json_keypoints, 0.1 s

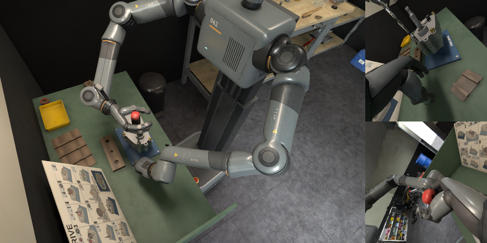R 453 -9 1145, -87 49 1, 47 83 -29, 28, tips 17 25 123, 26 69 125, 6 69 125, -15 69 121. L 514 71 879, 0 0 -100, -22 97 0, 58, tips 16 -9 124, 27 -84 125, 6 -84 125, -13 -40 67. Base. Camera 698 392 1807, -42 -39 -82, -77 62 10
{"right": {"points": [557.6, -67.9, 1143.2, 442.0, -28.7, 1151.7, 464.4, 11.1, 1137.6], "thumb": [16.6, 24.6, 123.3], "index": [25.5, 68.9, 124.9], "middle": [5.6, 68.9, 124.7], "ring": [-14.6, 69.1, 121.0]}, "left": {"points": [513.9, 70.9, 999.2, 505.2, 108.8, 879.2, 522.6, 33.0, 879.3], "thumb": [16.5, -9.4, 123.5], "index": [26.9, -83.5, 124.9], "middle": [5.6, -83.6, 124.7], "ring": [-13.1, -40.3, 66.9]}, "base": [0.0, 0.0, 0.000]}

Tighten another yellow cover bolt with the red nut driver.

{"right": {"points": [557.6, -67.2, 1143.5, 441.3, -29.8, 1151.5, 463.0, 10.2, 1137.4], "thumb": [16.8, 25.4, 123.3], "index": [25.4, 68.9, 124.9], "ring": [-14.5, 69.1, 121.0]}, "left": {"points": [513.5, 70.6, 999.5, 504.8, 108.6, 879.4, 522.3, 32.4, 879.5], "thumb": [16.5, -9.1, 123.5], "index": [27.4, -83.7, 124.9], "middle": [5.6, -83.8, 124.7], "ring": [-13.2, -40.3, 67.0]}}
